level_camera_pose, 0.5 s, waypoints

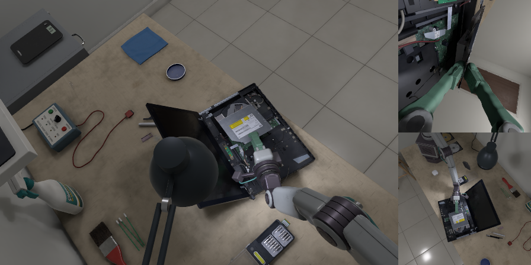R 33 789 348, -18 35 92, -6 -94 34, 0. Camera 1590, -16 89 43, 99 17 0
R508697337482535592494406534000

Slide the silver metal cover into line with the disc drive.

R508688340479535591492406534000
